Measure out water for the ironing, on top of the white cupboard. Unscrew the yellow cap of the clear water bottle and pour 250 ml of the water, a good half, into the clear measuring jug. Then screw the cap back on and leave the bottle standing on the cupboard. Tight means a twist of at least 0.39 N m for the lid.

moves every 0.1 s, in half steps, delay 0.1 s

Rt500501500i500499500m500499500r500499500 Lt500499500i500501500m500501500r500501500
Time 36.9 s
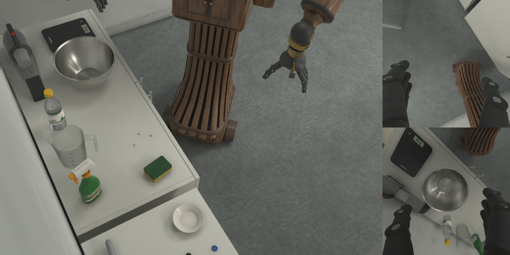C555 R413778585500600500597500475126t500425645i523574647m500574647r477574647e394758659 L605800514500600500403500526126t500576645i523426647m500426647r477426647e646698576

R500498496497500497500t500509500i500491500m500491500r500491500 L499500497498500504500t500491500i500509500m500509500r500509500
R501496487494500493500t500507502i500498501m500498501r500498501e502492505 L498502490499500508500t500488500i500512500m500512500r500512500
R499490471487500485500t500514504i500494502m500494502r500494502e503484508 L497504477496502518500t500489500i500511500m500511500r500511500
R498484455479500478500t500502499i500497499m500497499r500497499e501494503 L496508463494502528500t500492500i500511500m500511500r500511500
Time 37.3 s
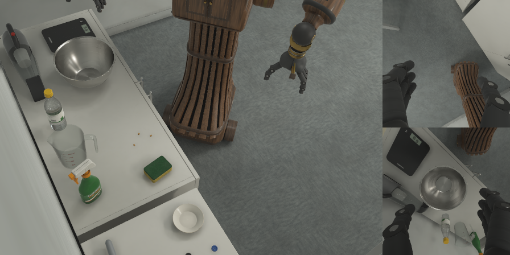C555 R413777583504600497597495475120t500431646i523569647m500569647r477569647e394758659 L604800513496600499404496526112t500566645i523436647m500436647r477436647e648699575

R498480449476498476500i500498499m500498499r500498499e501492503 L498510460492500534500t500493500i500511500m500511500r500511500
R498480451477500477500i500499498m500499498r500499498e497526488 L499512462491498531500t500494500i500511500m500511500r500511500
R496482455477500477500t500500498i500498499m500498499r500498499e489572456 L500510465492498529500t500494500i500511500m500511500r500511500
R494480449474498475500t500507502i500496501m500496501r500496501e490578448 L499510462491498531500t500493499i500504500m500504500r500504500
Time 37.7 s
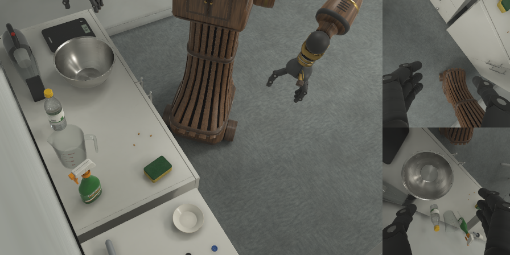C555 R413773572522596480594474477114t500434645i523565647m500565647r477565647e394758659 L604803504472596493407475527091t500558646i523449647m500449647r477449647e661712575

R491478441473498473500t500500499i500499500m500499500r500499500e495556456 L499512458487498534500t500492499i500504500m500504500r500504500
R494474439471498472500t500506501i500496501m500496501r500496501 L502514455486498537500t500491500i500503500m500503500r500503500
R498470436471500472500t500498499i500500499m500500499r500500499 L507516455486496537500t500497500i500504500m500504500r500504500
R497470437470498469500t500505501i500498500m500498500r500498500 L507516459484494537500t500501500i500501500m500501500r500501500
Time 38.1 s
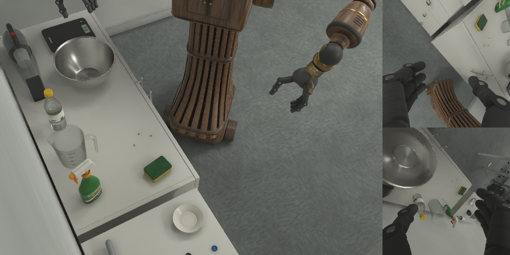C555 R412768559541583462586451487106t500438646i523562647m500562647r477562647e393771650 L603805495448584485416454529078t500550645i523455647m500455647r477455647e672730576

R495474437470498469500t500498499i500502499m500502499r500502499 L505516459482492536500t500496500
R492476438472498470500t500498499 L502516460482492536500t500490500i500505500m500505500r500505500
R495474437470498469500 L502514461482492536500t500498500i500500499m500500499r500500499
R498474436470498469500 L500514461481490533500t500495500i500502500m500502500r500502500
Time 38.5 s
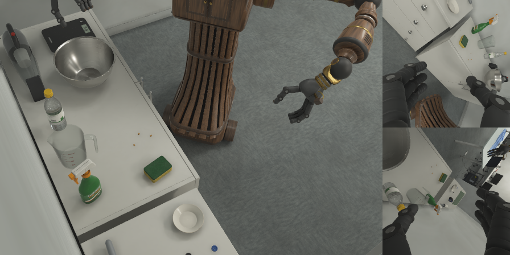C555 R411761545559561447572431501108t500437645i523563646m500563646r477563646e394781640 L604808486429564472430436532070t500546645i523457647m500457647r477457647e680754579

R499476438469500471500 L499512462481488533500t500501500i500498500m500498500r500498500
R499478438470500469500 L497512462481486533500
R498478440472498470500 L496512463479486532500
R499478438472498470500 L493510462479484532500i500499500m500499500r500499500
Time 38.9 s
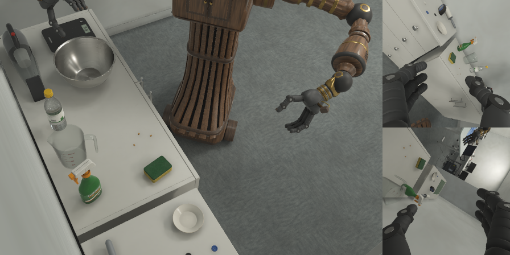C555 R411756531571533438555418519110t500436645i523563646m500563646r477563646e396789631 L603811477419540457444425536071t500545645i523456647m500456647r477456647e681776582

R500478439470500469500 L492510459480482531500
R500480439471500467500 L487510459482480531500
R499480443472500468500 L485508460483480530500
R501480444472502468500 L481508459483478530500
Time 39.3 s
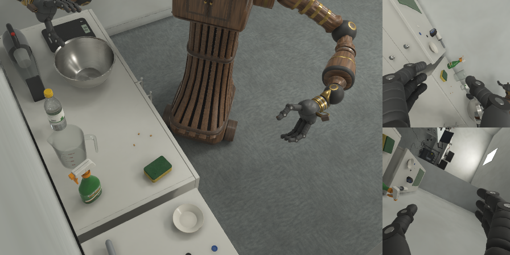C555 R411750518576502435534414538110t500436645i523563646m500563646r477563646e401797619 L601812468420513442457419541072t500546645i523456647m500456647r477456647e674800584

R503480444472502468500 L479508458485476529500
R502482446472502468500 L475508456487474529500
R502482446473502466500 L472508455490472528500
R503484449473504466500 L466508452492470527500
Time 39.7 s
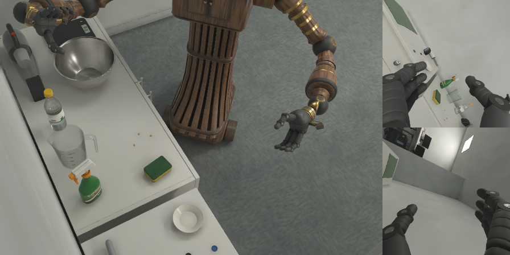C555 R412746506572471437514417555110t500436645i523563646m500563646r477563646e408803608 L597814458431490428468416543072t500546645i523456647m500456647r477456647e660821583

R502486451475504467500 L461506450494470528500
R503488453476504465500 L456508450499470528500
R505490454476504465500 L452508451501470527500
R506492457477506464500 L446506448506470527500
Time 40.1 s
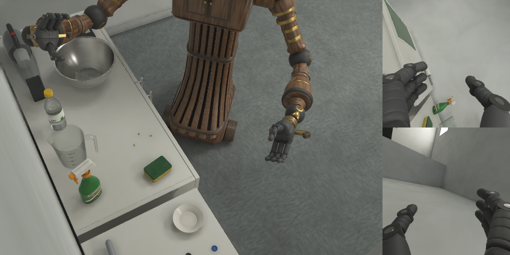C555 R412742495559442443496428569110t500436645i523563646m500563646r477563646e418808597 L588815447452475416477411539072t500546645i523456647m500456647r477456647e638837580

R505494459478506464500 L442504448508470526500
R505500469484504471500 L451502461509476519500
R504500482491504481500 L467500477508486512500
R505500489493502486500 L479498484505490509500
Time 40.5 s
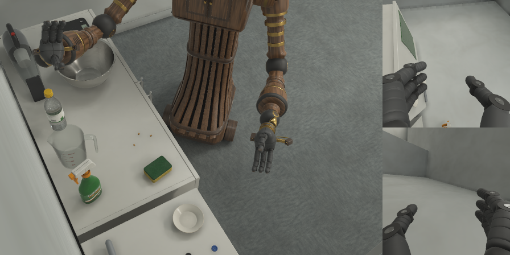C555 R412741487541423451483441579110t500436645i523563646m500563646r477563646e428811588 L577816437474474407485406530072t500546645i523456647m500456647r477456647e613844574

R507500490492502488500 L480498487507490510500
R503502488492502488500 L476500485508490508500
R503506484494502484500 L469500480509490508500
R505510478489504475500 L454496471515484515500
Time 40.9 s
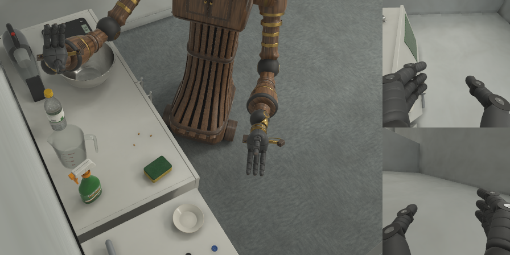C555 R413742484533417455478447582110t500436645i523563646m500563646r477563646e432812585 L573816433482477404489404525072t500546645i523456647m500456647r477456647e604844571

R509518475487506466500 L438490462522478519500
R509526474486508461500 L427486462526478520500
R509534475487508459500 L426484465529480519500
R508540482487508459500 L428480471532482516500
